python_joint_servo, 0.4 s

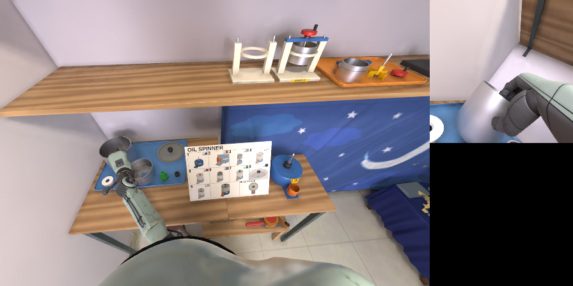R joints -14 20 74 -46 -18 46, 831 147 907, 71 1 -71, 71 1 71, 31, tips 20 30 148, 31 81 150, 8 80 150, -14 48 80. Torso joints 648. Base. Head -30 47. Camera 99 -40 1628, 59 -34 -73, -50 -86 0
arm.servo_j([-0.242, 0.350, 1.300, -0.802, -0.317, 0.809])
arm.gripper.move(0.031)
arm.move_thumb(0.020, 0.030, 0.148)
arm.move_index(0.031, 0.081, 0.150)
arm.move_middle(0.008, 0.080, 0.150)
arm.move_ring(-0.014, 0.048, 0.080)
torso.move(0.648)
base.move(0.000, 0.000, 0.000)
head.move(-0.527, 0.823)

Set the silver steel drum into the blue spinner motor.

arm.gripper.move(0.020)
arm.move_thumb(0.020, 0.034, 0.148)
arm.move_index(0.031, 0.075, 0.150)
arm.move_middle(0.008, 0.072, 0.150)
